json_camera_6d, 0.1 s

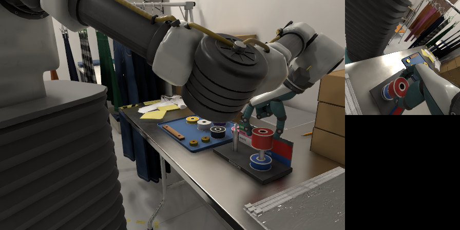R 237 46 626, 6 94 33, -81 -15 57, 50, tips 15 14 124, 24 78 125, 6 79 125, -10 43 56, -22 41 51. Base. Camera 384, -6 -94 -34
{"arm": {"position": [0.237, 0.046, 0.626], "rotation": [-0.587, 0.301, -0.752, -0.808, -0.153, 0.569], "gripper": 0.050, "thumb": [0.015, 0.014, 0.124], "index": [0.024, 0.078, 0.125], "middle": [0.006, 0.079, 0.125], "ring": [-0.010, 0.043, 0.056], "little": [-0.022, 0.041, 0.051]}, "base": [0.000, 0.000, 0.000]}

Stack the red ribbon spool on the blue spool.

{"arm": {"position": [0.237, 0.066, 0.634], "rotation": [-0.586, 0.302, -0.752, -0.808, -0.152, 0.569], "gripper": 0.035, "thumb": [0.015, 0.025, 0.123], "index": [0.024, 0.073, 0.124], "middle": [0.006, 0.075, 0.124], "ring": [-0.010, 0.043, 0.056], "little": [-0.021, 0.041, 0.052]}, "base": [0.000, 0.000, 0.000]}
